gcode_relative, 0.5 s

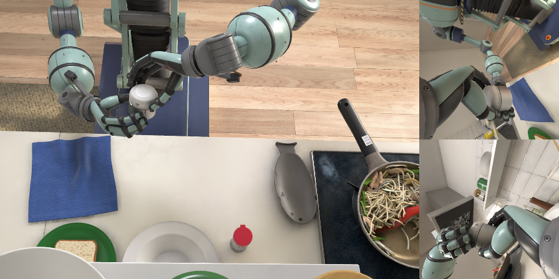R 612 33 230, -13 93 35, 95 1 32, 55, tips 16 13 124, 21 83 125, 4 83 125, -12 77 122. L 601 47 262, 51 -60 -61, 84 52 19, 58, tips 17 -10 124, 22 -83 125, 5 -83 126, -12 -76 122. Camera 1122 124 1112, -44 7 -90, 0 100 7

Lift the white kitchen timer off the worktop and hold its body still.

T1 G91 G1 X0.0 Y0.0 Z0.0 A0.0 B0.0 C0.0 S40.1
T2 G91 G1 X-2.4 Y-0.5 Z0.7 A-7.1 B5.4 C23.8 S73.5
T2 M100 (thumb) -0.3 11.3 0.0
T2 M100 (index) 0.1 -9.2 0.0
T2 M100 (middle) 0.0 -8.6 -0.2
T2 M100 (ring) 0.0 -12.9 0.0
